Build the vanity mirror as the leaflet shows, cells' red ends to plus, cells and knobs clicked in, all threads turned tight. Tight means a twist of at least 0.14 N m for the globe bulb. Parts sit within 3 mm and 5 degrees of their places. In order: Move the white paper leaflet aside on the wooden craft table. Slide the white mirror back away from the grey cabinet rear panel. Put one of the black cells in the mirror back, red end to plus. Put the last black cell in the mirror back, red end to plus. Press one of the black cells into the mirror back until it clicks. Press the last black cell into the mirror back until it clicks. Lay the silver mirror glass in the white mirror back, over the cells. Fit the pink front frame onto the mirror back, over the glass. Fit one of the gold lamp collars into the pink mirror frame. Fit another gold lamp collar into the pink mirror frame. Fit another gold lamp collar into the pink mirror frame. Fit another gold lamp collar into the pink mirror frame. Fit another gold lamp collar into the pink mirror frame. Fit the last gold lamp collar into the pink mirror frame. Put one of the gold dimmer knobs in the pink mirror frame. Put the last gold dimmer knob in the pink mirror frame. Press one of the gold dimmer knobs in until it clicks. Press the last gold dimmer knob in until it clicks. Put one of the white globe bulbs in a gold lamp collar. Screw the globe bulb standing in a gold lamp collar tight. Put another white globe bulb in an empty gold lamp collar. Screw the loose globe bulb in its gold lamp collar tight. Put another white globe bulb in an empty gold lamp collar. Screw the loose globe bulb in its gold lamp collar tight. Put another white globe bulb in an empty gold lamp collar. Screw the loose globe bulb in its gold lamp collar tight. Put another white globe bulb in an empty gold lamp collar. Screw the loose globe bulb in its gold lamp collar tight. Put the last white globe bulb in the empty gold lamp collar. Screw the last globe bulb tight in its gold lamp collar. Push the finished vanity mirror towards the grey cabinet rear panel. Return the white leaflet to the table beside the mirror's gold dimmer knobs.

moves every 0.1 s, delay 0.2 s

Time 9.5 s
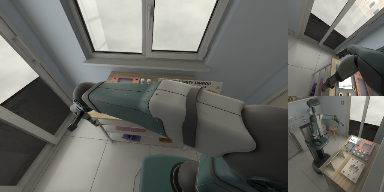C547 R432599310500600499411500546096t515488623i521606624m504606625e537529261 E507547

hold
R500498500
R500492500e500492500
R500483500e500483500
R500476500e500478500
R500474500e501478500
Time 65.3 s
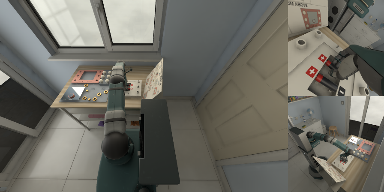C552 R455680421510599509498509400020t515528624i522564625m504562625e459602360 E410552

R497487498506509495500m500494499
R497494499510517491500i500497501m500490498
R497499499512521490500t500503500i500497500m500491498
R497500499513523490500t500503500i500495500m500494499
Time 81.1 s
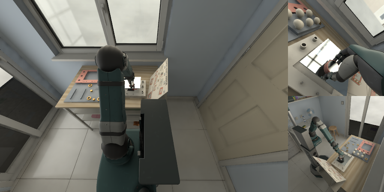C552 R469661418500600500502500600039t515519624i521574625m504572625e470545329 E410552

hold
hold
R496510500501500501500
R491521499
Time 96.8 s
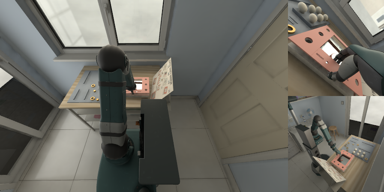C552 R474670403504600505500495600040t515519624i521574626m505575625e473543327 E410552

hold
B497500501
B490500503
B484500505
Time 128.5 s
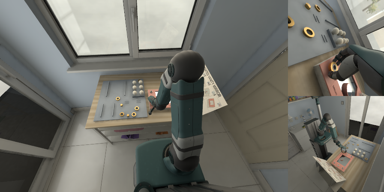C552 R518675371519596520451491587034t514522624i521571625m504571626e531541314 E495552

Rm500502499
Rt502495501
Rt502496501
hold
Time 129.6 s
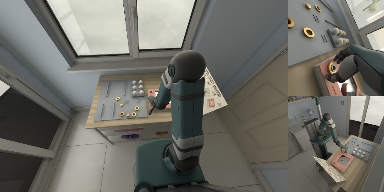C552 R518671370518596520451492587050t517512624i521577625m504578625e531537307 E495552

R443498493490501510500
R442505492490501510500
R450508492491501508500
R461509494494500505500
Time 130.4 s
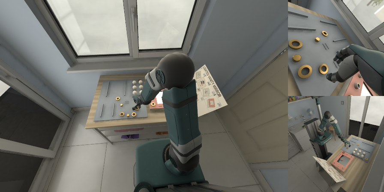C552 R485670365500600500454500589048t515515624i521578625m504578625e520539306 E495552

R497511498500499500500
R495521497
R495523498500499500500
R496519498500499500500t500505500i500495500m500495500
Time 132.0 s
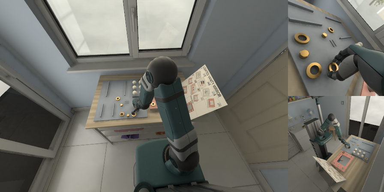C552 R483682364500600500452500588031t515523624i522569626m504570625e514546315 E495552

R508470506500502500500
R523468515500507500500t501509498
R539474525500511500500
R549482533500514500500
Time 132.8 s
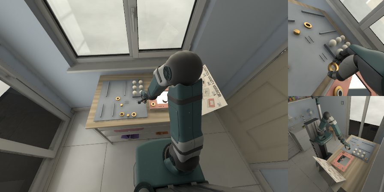C552 R507666381499600500476500597031t515523624i521568625m504569625e529538309 E495552

R532510520500507499500m500497499
R519509511500504500500
hold
hold
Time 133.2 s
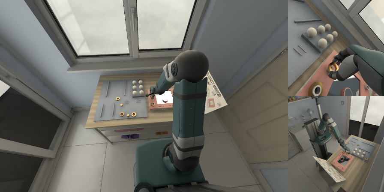C552 R520669389500600499487501599031t515523624i521568625m504569625e534541315 E495552

R501500500
R501500501500500500500
hold
R497501499501500500500
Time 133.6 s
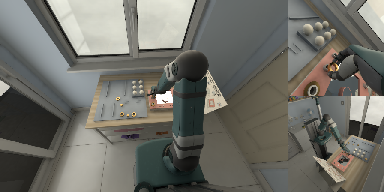C552 R521669389500600500487500599031t515523624i521568625m504569625e534542315 E495552

R492503498501499501500
R491505498501499501500
R494506499
R497506499
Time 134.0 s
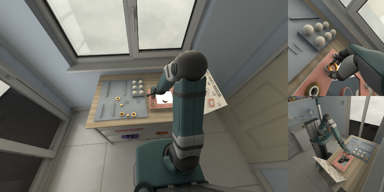C552 R519670389499600501487499599031t515523624i521568625m504569625e533542316 E495552

R498507500
R499508500501500500500
R499511500
R499511500t501505499i500496499m500498499
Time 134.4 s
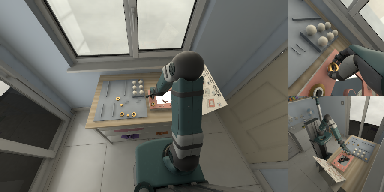C552 R518672389499600501486499599030t515523624i521568625m504569625e532544318 E495552

Rt500501500i499500500m500499500
R501500500500500500500t500498500i500502500m500503500
Rt500496500i500505500m500505500
R500500500t500496500i500505500m500505500
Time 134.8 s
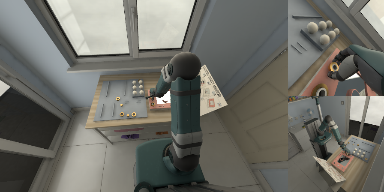C552 R518675389499600502486498599033t515521624i521569625m504570625e532545320 E495552

hold
hold
Rm500501500
hold
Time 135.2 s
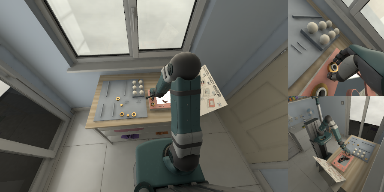C552 R518675389499600502486498599042t515518624i521574625m504575625e532545320 E495552

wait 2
R496484496500499500500t500497500i500504500m500502500
R489470489500497500500
R474474474500492500500t500499500m500502500
R460489461499488499500
R452500454499485499500
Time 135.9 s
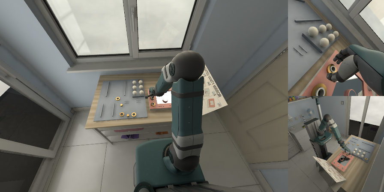C552 R512667384499600502481498598047t515515624i521578625m504577625e531539311 E495552

R450503451499484500500
R449504450499483500500
R450505452499483500500
R457507459499485500500
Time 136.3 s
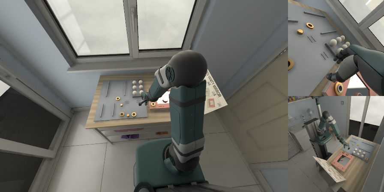C552 R496667366500600501462499592047t515516624i521578625m504578625e524536303 E495552

R466508468500488500500
R480506481
R491502492499498501500
R497500498
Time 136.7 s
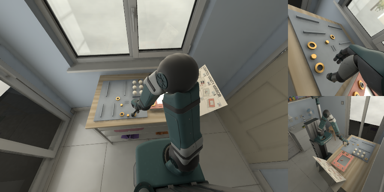C552 R481670351500600501444500583047t515516624i521578625m504578625e518536300 E495552

hold
hold
hold
R497511498500499500500
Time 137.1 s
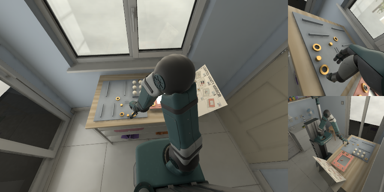C552 R479670350500600500444500583047t515516624i521578625m504578625e518536300 E495552

R494521496500498500500
R494523497500498500500
R497519498t500506500i500495500m500496500
R499516498500499500500
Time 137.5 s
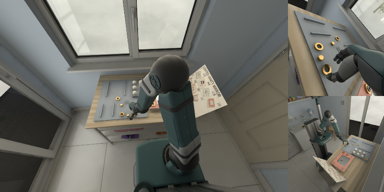C552 R478675349500600500443500582047t515516624i521578625m504578625e514540305 E495552

R500514499t500505500i500495500m500496500
R500509500t500504500i500495500m500496500
Rt500504500i500495500m500496500
Rt500504500i500495500m500496500
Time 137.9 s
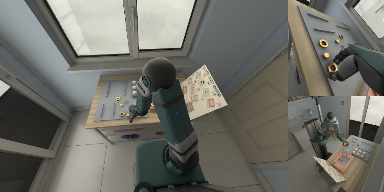C552 R477682349500600500442500581035t515522624i521572625m504573625e510544309 E495552

Rt500504500i500494500m500496500
Rt500500499i500498500m501500500
Rt500504499i500496499m501500500
Rt500509498i500494498m500499499
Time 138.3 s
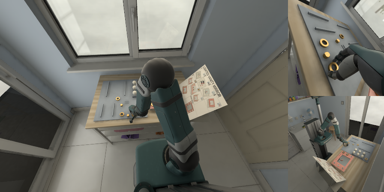C552 R477682349500600500442500581031t515523625i521569626m504570625e510544310 E495552

Rt501511498i500493498m500497499
R500497500500500500500t501509498i500494498
R502484503500501500500t501506499i500496499m500498500
R506471508500502500500
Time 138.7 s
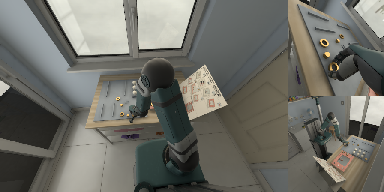C552 R477682349500600500442500581029t515525624i521568625m504570625e510544309 E495552

R516470522500507500500i499496499
R527477536500511500500m500498499
R534485547500514500500
R538491551500514500500t501507499i500495499
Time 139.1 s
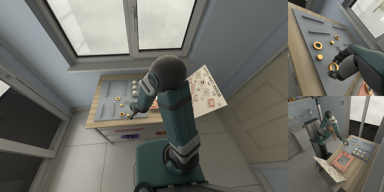C552 R482672355500600500448500585030t515525624i521568625m504570625e519538304 E495552

R539493553500514500500t501509498i500494499m500497499
R540494553500513500500t501510498
R541493553501512500500
R541494553501511500500i499493498m500496499
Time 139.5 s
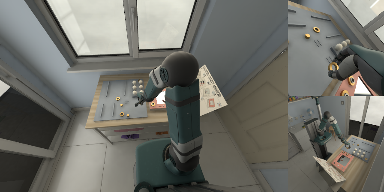C552 R498667379500600499468501595029t516525624i521568625m504570625e526539310 E495552

R539496551501510500500
R537500547501509500500
R530506538500507500500
R522511527500505500500
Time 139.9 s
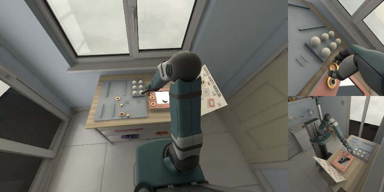C552 R512665398500600500482500598029t516525624i521568625m504569625e531544318 E495552

R513509515
Rt500508498i500495499m501497499
Rt500507499m501498500
hold
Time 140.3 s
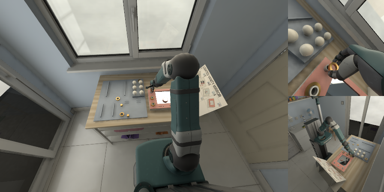C552 R519669407500600499488501599029t516525624i521568625m504569625e533548323 E495552

R499500500i500496499
R495502499501498499500
R491504497501496499500
R491506497500497499500
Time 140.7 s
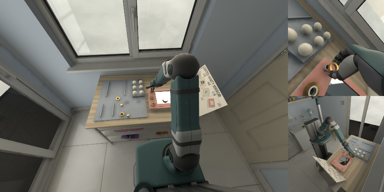C552 R519669407500600500488500599029t515524624i521568625m504570625e533548324 E495552

R494506498
R497506500500499500500
R499507500
R500509500
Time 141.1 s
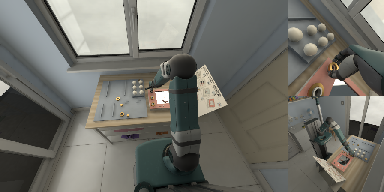C552 R516671406501600500484500599029t515525624i521568625m504570625e532550325 E495552

R500510500t501505499i500497500m500498499
R500507500t500502500i500499500m500499500
Rt500499500i500501500m500501500
Rt500497500i500503500m500503500
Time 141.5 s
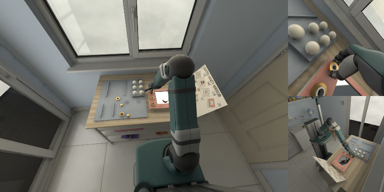C552 R516675406501600501483500599030t516524624i522569626m504570625e531552327 E495552

Rt500495500i500505500m500505500
Rt500494500i500506500m500506500
Rt500496500m500503500
hold
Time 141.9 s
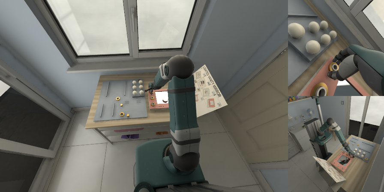C552 R516675406501600501483500599038t515520625i522572626m504574625e531552327 E495552

hold
hold
R499483500t500498500i499502500m500502500
R497465499
R491455497500498500500
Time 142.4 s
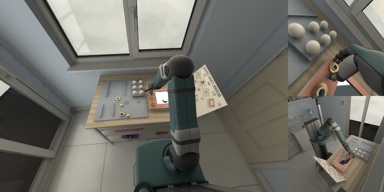C552 R516675406501600500483500599043t515518625i522576626m504576625e532550325 E495552

R481458496500496500500i500501500
R462476493500492500500
R445494490500489500500
R436505489499488500500
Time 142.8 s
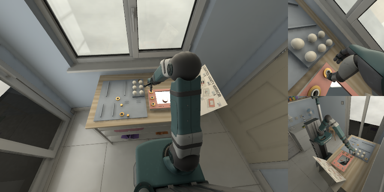C552 R510658405501600501479499598047t515516625i521578625m504578626e530543316 E495552

R434507488499488501500
R433507487500488501500
R433507487500487501500
R432507487500488501500
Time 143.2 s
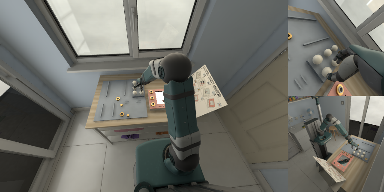C552 R484659400501600500462500593047t515516625i521578625m504578626e520545316 E495552

R433508487500488501500
R435510487500489501500
R439513488500490501500
R451517490500492501500
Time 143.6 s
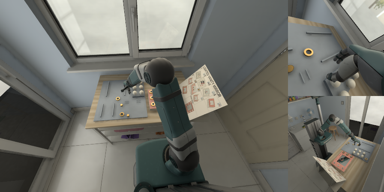C552 R457662395501600500446500584047t515516625i521578625m504578626e508551318 E495552

R466519493500495501500
R483513496
R494505498
hold
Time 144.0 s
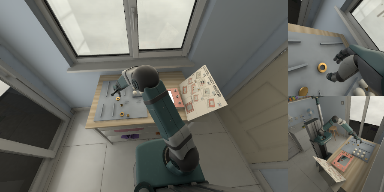C552 R439669392500600500438500579047t515516625i521578625m504578626e500558319 E495552

hold
R497510498500499500500
R495520497
R496522497500499500500
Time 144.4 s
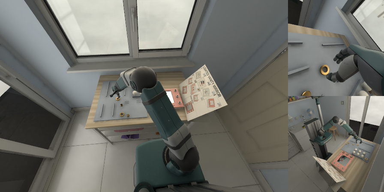C552 R438670392500600500438500579047t515516625i521578625m504578626e499559320 E495552

R498519498t500506500i500495500m500495500
R499516499
R500514500i500495500m500495500
R500509500t500505500i500495500m500495500
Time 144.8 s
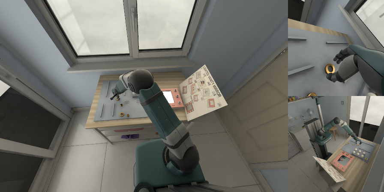C552 R436679390500600500437500578042t515518625i521575626m504575626e496564322 E495552

Rt500504500i500495500m500495500
Rt500505500i500495500m500495500
Rt500501500i500499500m500499500
Rt500505499i500497499m500499499
